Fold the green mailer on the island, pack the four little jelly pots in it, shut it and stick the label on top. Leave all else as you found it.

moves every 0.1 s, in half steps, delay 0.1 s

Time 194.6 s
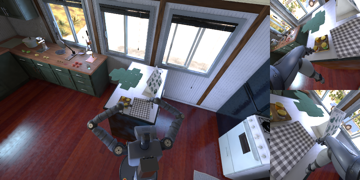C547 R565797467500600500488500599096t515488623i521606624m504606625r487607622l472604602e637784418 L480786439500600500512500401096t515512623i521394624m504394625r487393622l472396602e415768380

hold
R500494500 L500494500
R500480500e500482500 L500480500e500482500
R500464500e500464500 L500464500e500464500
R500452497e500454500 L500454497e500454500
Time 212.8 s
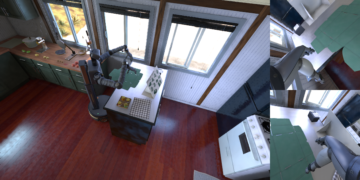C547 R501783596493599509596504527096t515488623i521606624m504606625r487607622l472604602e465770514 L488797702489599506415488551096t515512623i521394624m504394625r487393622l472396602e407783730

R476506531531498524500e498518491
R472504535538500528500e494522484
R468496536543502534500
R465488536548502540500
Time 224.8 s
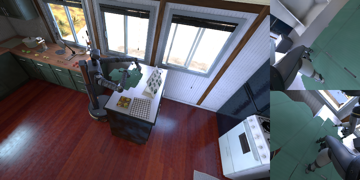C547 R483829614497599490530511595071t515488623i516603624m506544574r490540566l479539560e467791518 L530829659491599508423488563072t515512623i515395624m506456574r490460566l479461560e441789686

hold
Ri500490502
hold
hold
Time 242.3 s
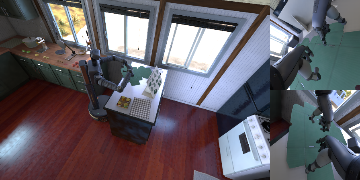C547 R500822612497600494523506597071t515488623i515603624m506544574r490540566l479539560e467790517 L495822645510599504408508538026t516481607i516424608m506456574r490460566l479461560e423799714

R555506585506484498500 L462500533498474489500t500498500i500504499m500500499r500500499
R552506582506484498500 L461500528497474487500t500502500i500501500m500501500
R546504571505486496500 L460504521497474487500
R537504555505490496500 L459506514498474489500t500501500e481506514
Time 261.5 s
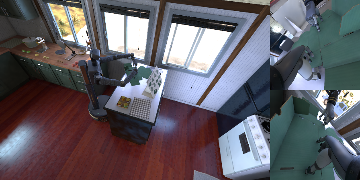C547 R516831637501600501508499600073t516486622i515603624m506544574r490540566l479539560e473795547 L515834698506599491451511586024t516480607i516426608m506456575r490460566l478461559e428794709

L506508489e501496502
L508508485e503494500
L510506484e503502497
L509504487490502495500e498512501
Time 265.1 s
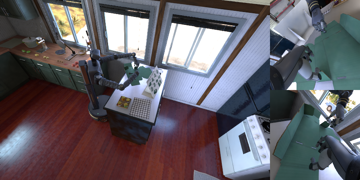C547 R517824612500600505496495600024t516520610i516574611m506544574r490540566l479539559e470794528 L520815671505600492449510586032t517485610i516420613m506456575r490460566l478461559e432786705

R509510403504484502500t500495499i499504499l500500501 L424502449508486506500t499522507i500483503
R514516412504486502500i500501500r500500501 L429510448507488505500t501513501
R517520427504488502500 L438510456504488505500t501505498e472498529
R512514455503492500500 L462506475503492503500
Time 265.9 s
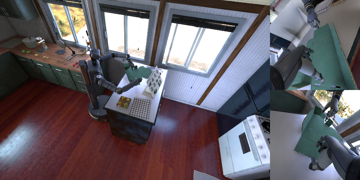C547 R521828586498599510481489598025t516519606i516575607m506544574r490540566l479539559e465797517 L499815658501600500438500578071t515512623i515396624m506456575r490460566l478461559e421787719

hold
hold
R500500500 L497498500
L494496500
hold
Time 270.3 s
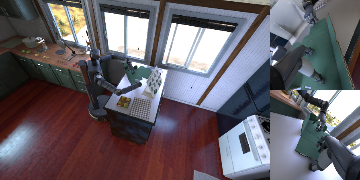C547 R520831589493593537483463591028t517516608i516575607m506544574r490540566l479539559e462800513 L499831658504600499438504578096t515513623i521394624m504396626r488393622l472396602e418796720

R496464520504500502500t502506498 Lt502498501
R493460532492498499500t502506498 L498524501m499494500
R490462543480498499500
R488470553473498497500 L500524500
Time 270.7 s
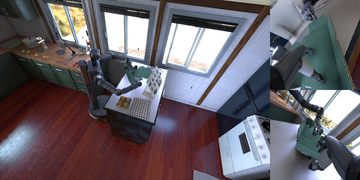C547 R519823590493591541483459590026t517519606i516575607m506544574r490540566l479539559e463799513 L499830658504600499438503578096t515513623i521394624m505395626r488393622l472396602e418796720

R484482558470500496500e521458527 Lt502498501m499494500
R486494560470500496500e520460533
R492500552472500495500t502501501
R519490526479500497500t501499502 Lm500494500
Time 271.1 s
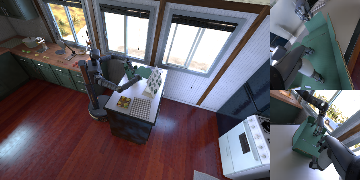C547 R516817600496598521482479596021t517523604i516575607m506544574r490540566l479539559e467789519 L498830658503600499438503578096t515512623i521394624m504394626r488393622l472396602e418796720

R551478504489502499500
R571484512496504501500t499498502 Lt503500500
R575504535498508501500t498497501
R572520546499508498500 Lm499495499
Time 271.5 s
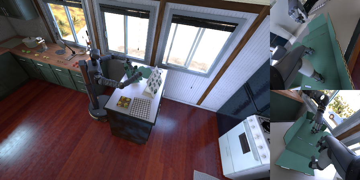C547 R524813603498599511483489598022t518522606i516575607m506544575r490540566l479539559e472784531 L499830658503600499438503578096t515512623i521394624m505394626r488393622l472396602e418796720

R569528546499508498500
R551546535500508500500
R531566526500508500500
R517568517499508498500 Lm499498501
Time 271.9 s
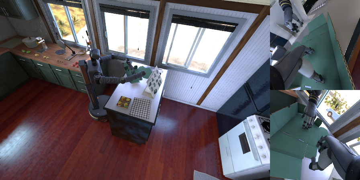C547 R537819613498599510489489599025t516520607i516575607m506544575r490540566l479539559e474782553 L499831658503600499438503578096t515513623i521394624m504391624r488393622l472396602e418796720

R509556511500506497500 Lm499499501
R504534505 Lt502498501m499500502
R504514502500502500500
Lt502497501m499501502
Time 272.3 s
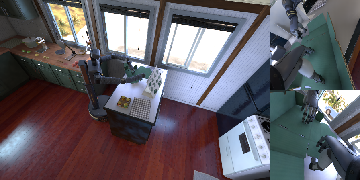C547 R539830615499599510493490599025t516520607i516575607m506544575r490540566l479539559e474788555 L499831658503600499438503578096t515513623i521394624m504391625r488393622l472396602e418796720

Lm499501501
Lm499502501
hold
R504504499 Lt502497501m500503501
R506506500 Lt502496501m500504501
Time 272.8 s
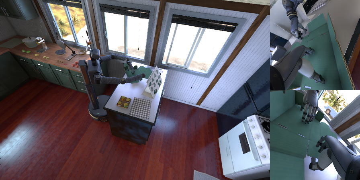C547 R539831615499599510494490599025t516520607i516575607m506544575r490540566l479539559e474788555 L499831658503600499438503578096t515513623i521394624m504391625r488393622l472396602e418796720

Lt502495501
hold
Lt502494502m500505502
Lt502493502m500506502
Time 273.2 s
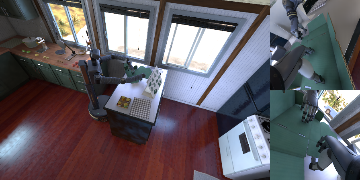C547 R540831615499599510494490599025t516520607i516575607m506544575r490540566l479539559e474788556 L499831658503600499438503578096t515513622i521394624m504391625r488393622l472396602e418796720

hold
Lm500507502
Lt502494501
R504514502 Lt502495501m500508502
R503528503 Lm500509503
R501528504
R501518504 Lm500510503
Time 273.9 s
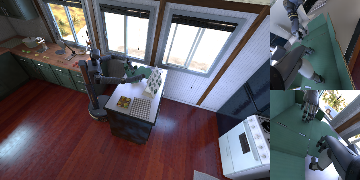C547 R540834615499599510494490599025t516520607i516575607m506544575r490540566l479539559e474789556 L499831658503600499438502578096t515513622i521394624m504391625r488393622l472396602e418796720

R501512507 Lt501496501m500510502
R498512513 Lm500511502
R499510517
R499510517501500502500 Lm501511502
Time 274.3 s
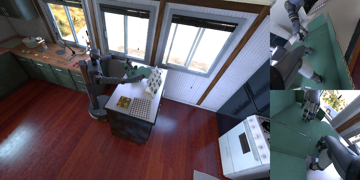C547 R539835617500599510494490599025t516520606i516575607m506544575r490540566l479539559e474790556 L499831658503600499438503578096t515513622i521394624m503391625r488393622l472396602e418796720

R499508514510500502500t501500500e499506490 Lm501511502
R499506511520500501500 Lm501511502
R499502511527498503500t502502500 L498522504
R499496508531498505500 Lm502511502
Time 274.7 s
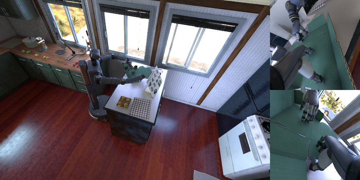C547 R539834618500599516494484598026t515518607i516575607m506544575r490540566l479539559e474791554 L499831658503600499438503578096t515512622i521394624m503393625r488393622l472396602e418796720

R501490507530500504500
R500484506525500502500t502503499
R499476508517500501500t502504499 Lm501510503
R498470513t502504498 L498522501t499496501
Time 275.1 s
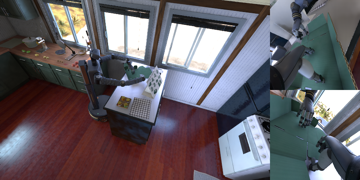C547 R539831618498593536494464593027t516517607i516575607m506544575r490540566l479539559e473795550 L499831658503600499438503578096t517512623i521394624m504394625r488393622l472396602e418796720

R494466521496500501500t503505498
R494468529487500500500 L497524503t499496500
R491472539480500499500 Lm501508502
R488478545475500498500 Lt499496500
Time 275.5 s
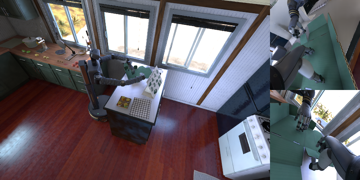C547 R538824620498594534495466594024t517520606i516575607m506544575r490540566l479539559e474792550 L499830658503600498437503578096t516512623i521394624m504395626r488393622l472396602e418796720

R486486551472500501500t503502500 Lt499496501
R487496556472500501500t503501501
R486506557480500499500t503500501 Lm502508502
R486518557489500499500t502499502 Lm502507502
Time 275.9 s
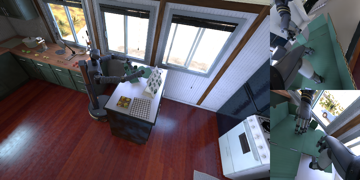C547 R536818628499599515494485599022t517522605i516575607m506544575r490540566l479539559e474783560 L499830658503600499437503578096t515511622i521394624m503395626r488393622l472396602e418796720

R487532556t502498502
R487542556t502495503
R490542553t501496502 Lm502508501
R490540546t500497501
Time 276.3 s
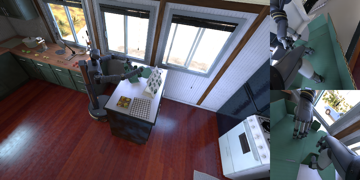C547 R532822640499600510494490599023t518521606i516575607m506544575r490540566l479539559e472783569 L499830658503600499437503578096t516511623i521394624m504394626r488393622l472396602e418796720

R493540535t499498501
R497540524 Lm502507501
R500534516t499499500
R502524509t499500500
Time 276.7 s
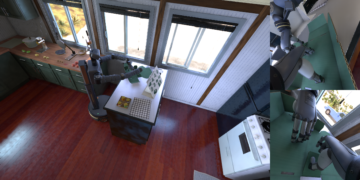C547 R530830647499599510494490599026t518518607i516575607m506544575r490540566l479539559e470787576 L499831658503600499437503578096t516511623i521394624m504394625r488393622l472396602e418796720

R501514504 Lt498497500
R501508502 Lm502506502
R506484492e506488489 Lt499496501
R512454477t501500500e509470471 Lt499497501
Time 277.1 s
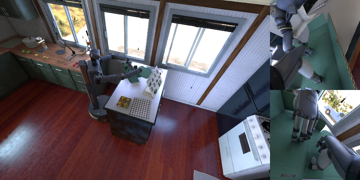C547 R530832648500599510494490599026t517519606i516575607m506544575r490540566l479539559e470788576 L499831658503600499437502578096t515511622i521394624m504394625r488393622l472396602e418796719

R511422464t501501500
R507408459t500501500
R505424469504508507500t499501500 Lt498497500
R504454480507520515500 Lt498496501
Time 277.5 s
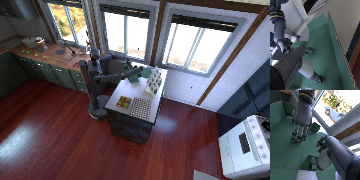C547 R531817641500599510494490599025t518519607i516575607m506544575r490540566l479539559e472780569 L499831658503600499437502578096t516511623i521394624m504394625r488393622l472396602e418796720

R505474488509526519500
R506482489510528521500 Lm501506502
R505484490513530521500
R503484492513530521500
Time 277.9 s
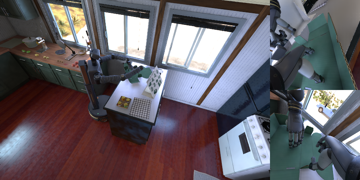C547 R531809638490598518513484598025t517519607i516575607m506544575r490540566l479539559e474779561 L499830658503600499437503578096t516511623i521394624m504394625r488393622l472396602e418796720

R502484490511530522500 Lt498497500
R502486490511530522500e502500456
R503486492511530519500 Le502500499
R503484492511528519500
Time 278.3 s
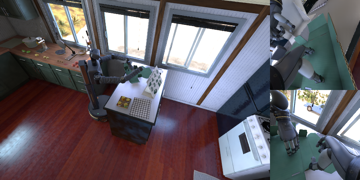C547 R531805636480593530538480590025t517519607i516575607m506544575r490540566l479539559e474780551 L499830658503600499437503578096t515510623i521394624m504394625r488393622l472396602e418796720

R503492495506518513500 Lm501506502
R503500497502506506500 Lt498497501
hold
hold
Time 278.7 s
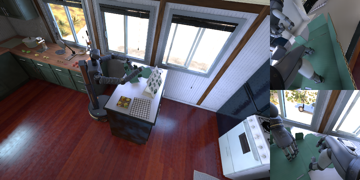C547 R531802635476590538552479583025t517519607i516575607m506544575r490540566l479539559e474780545 L499830658503600499437503578096t515510622i521394624m504394625r488393622l472396602e418795720

hold
hold
Lm502505502
hold
hold
Lt498498500
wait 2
Lm501505501
Rt500499502i500503502m500500501
Rt500489510i499515506m499503510r500501505l500500502 Lt498497500
Rt500472513i501537505m498528535r498512531l500500518 Lm501504502
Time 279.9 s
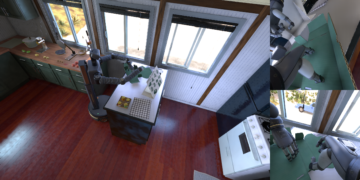C547 R531802635476589538552479583025t517519607i516575608m506544575r490540566l479539559e474780545 L499830658503600499437503578096t515510623i521394624m504394625r488393622l472396602e418795720

Rt500457505i504547498m498560538r495547548l496524542 Lt498497500
Rt498456490i505534494m499573522r495582532l490565536
Rt496472487i504518493m500561498r498577506l488582505
Rt499487491i502507497m500532492r502545489
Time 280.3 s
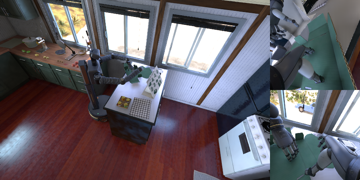C547 R531802635476589538552479583096t516477617i519623610m504598617r486584616l475563603e474780545 L499830658503600499437503578096t515510622i521394624m504393626r488393622l472396602e418795720

Rr503516492l501523485 Lm501505501
Rt501498497l503507493 Lt498498501
Rt500499498r500502499l502504495
hold
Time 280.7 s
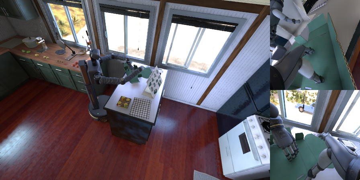C547 R531802635476589538552479583096t515464607i521630607m504630609r488630605l469622587e474780545 L499830658503600499437503578096t515510622i521394624m504394625r488393622l472396602e418795720

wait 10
Lm502503502
hold
hold
hold
hold
hold
hold
hold
hold
Lm501504501
R504506502500504503500
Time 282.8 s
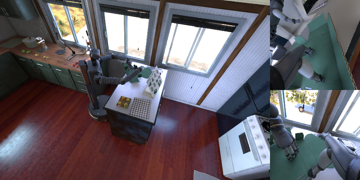C547 R531802635476589538552479583096t515464606i521630607m504630609r487631605l470624585e474780545 L499830658503600499437503578096t515509623i521394624m504394625r488393622l472396602e418795720

R503510500505514509500 L497528503
R503516500509522516500 L497532505t499498500
R503518500510526518500 L497534505
R501516502510526518500 L495538507
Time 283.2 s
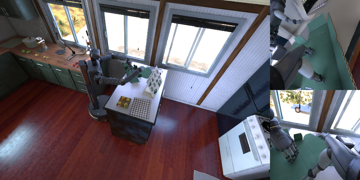C547 R530803635474587543561480577096t515464606i521630607m504630609r487631605l470624585e474782542 L499830658503600499437502578096t515509623i521394624m504393625r488393622l472396602e418795720

R500518503510526521500
R503520503510528521500
R503518503510526518500
R501518502510526518500
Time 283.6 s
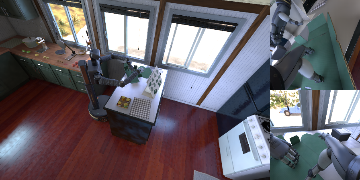C547 R530806635472579555578485561096t515464606i521630607m504630609r487631605l470624585e473784535 L499831658503600500437502578096t515509623i521394624m504393625r488393622l472396602e418795720

R501518502509526519500 Lt499498501
R503518503509526519500
R503516503509526519500e496486483 Lm502505502
R500522503510524518500e497486484 Lt500499500m502506502
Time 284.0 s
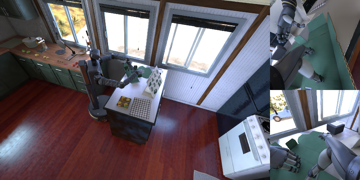C547 R529809636474571566590492544096t515464606i521630607m504630609r487631605l470624585e471784530 L499831658503600500437502578096t515509623i521394624m504393625r488393622l472396602e418795720

R500540503507520515500
R500556503504512510500
R500562503501506504500 Lm502506503
R494558500
